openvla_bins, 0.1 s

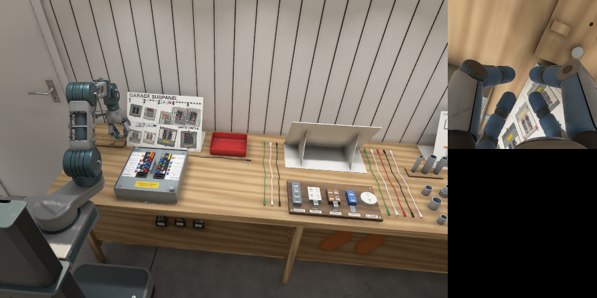R -546 -82 1666, 3 76 65, 49 -57 66, 33, tips 0 -26 158, 26 0 158, 0 26 158, -26 0 158. Base. Camera 1939, 1 -76 -65

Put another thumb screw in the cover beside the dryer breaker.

123 125 131 126 110 110 53 128 128 128 128 128 128 128 128 128 128 128 128 128 128 128
